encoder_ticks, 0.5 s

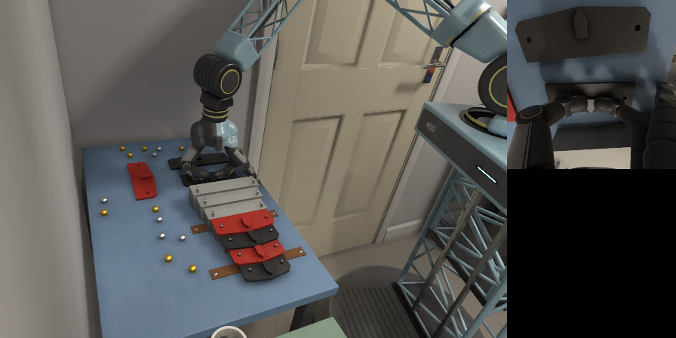R joints 48 61 50 106 -66 48 -150, 690 -125 8, 0 0 -100, -99 -15 0, 8, tips 0 -18 156, 30 114 166, 0 14 159, -30 115 165. Torso joints 524. Camera 743 665 555, -17 -83 -54, -99 13 11
2590,2742,2619,3256,1302,2591,337,8,0,-18,156,30,114,166,0,14,159,-30,115,165,524

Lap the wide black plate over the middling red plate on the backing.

2611,2683,2665,3272,1361,2627,308,0,0,-8,153,30,102,173,0,-2,151,-30,99,174,524
